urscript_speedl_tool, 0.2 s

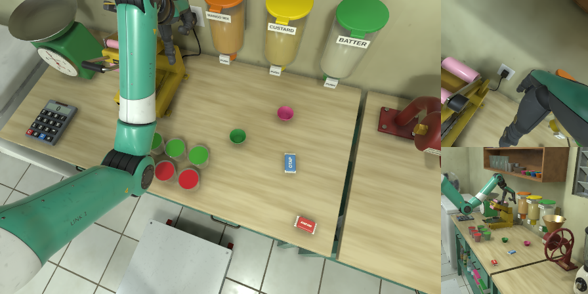R -164 549 582, 0 100 0, 34 0 94, 84, tips 21 -14 152, 22 125 154, 8 55 99. Camera 827, -8 92 39, 100 9 0

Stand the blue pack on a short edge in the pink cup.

speedl(in_tool([0.000, 0.000, 0.000, 0.00, 0.00, 0.00]), a=5)
rq_move(80)
set_thumb([0.000, 0.000, 0.000])
set_index([-0.004, -0.025, 0.008])
set_middle([-0.001, -0.004, -0.025])
